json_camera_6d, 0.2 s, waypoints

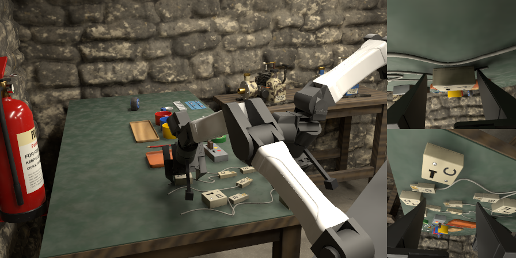R 249 140 1043, -26 60 76, -86 22 -46, 75. L -28 158 1206, -10 43 90, -99 8 -15, 75. Camera 1357, -3 -95 -31
{"right": {"position": [0.249, 0.140, 1.043], "rotation": [0.443, 0.773, -0.455, -0.858, 0.219, -0.464], "gripper": 0.075}, "left": {"position": [-0.028, 0.158, 1.206], "rotation": [0.137, 0.901, -0.411, -0.985, 0.081, -0.149], "gripper": 0.075}}

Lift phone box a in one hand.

{"right": {"position": [0.219, 0.114, 1.065], "rotation": [0.764, 0.579, -0.284, -0.571, 0.402, -0.716], "gripper": 0.075}, "left": {"position": [-0.028, 0.157, 1.207], "rotation": [0.136, 0.899, -0.416, -0.987, 0.086, -0.137], "gripper": 0.075}}
